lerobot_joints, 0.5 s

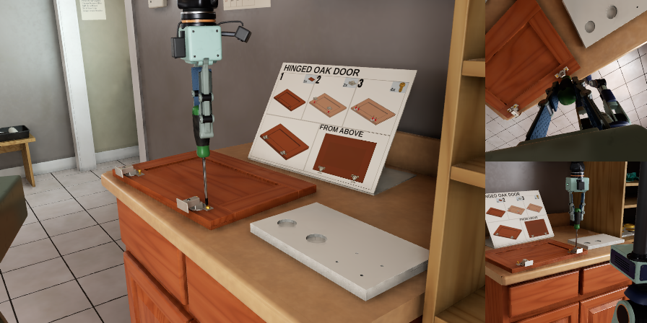R joints 19 25 58 104 -24 65 -138, 429 197 194, -1 -2 -100, 10 -100 2, 32. Torso joints 407. Base. Camera 319 -657 378, 20 93 -29, 98 -22 -3
{"j1.pos": 19.0, "j2.pos": 24.8, "j3.pos": 57.6, "j4.pos": 104.4, "j5.pos": -23.7, "j6.pos": 64.8, "j7.pos": -138.4, "grip.pos": 23, "t1.pos": 407.2, "forward.pos": 0.0, "left.pos": 0.0, "turn_left.pos": 0.0}

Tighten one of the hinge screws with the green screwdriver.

{"j1.pos": 12.0, "j2.pos": 21.8, "j3.pos": 47.8, "j4.pos": 105.3, "j5.pos": -19.1, "j6.pos": 61.8, "j7.pos": -101.9, "grip.pos": 16, "t1.pos": 406.8, "forward.pos": -0.2, "left.pos": 0.0, "turn_left.pos": 0.0}
